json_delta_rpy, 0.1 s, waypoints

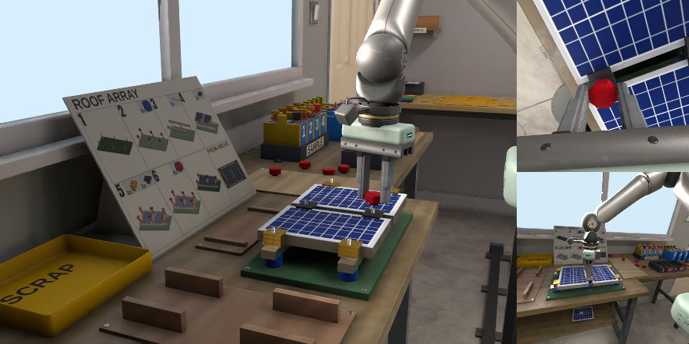R 405 -313 921, 0 0 -100, -30 -95 0, 30. Base. Camera 1302 -129 1197, -88 -39 -26, -40 92 -1

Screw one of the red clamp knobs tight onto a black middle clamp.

{"arm": {"position": {"x": -0.3, "y": 0.0, "z": -11.3}, "grip": 0.00}, "base": {"forward": 0.1, "left": 0.0, "turn_left": 0.0}}
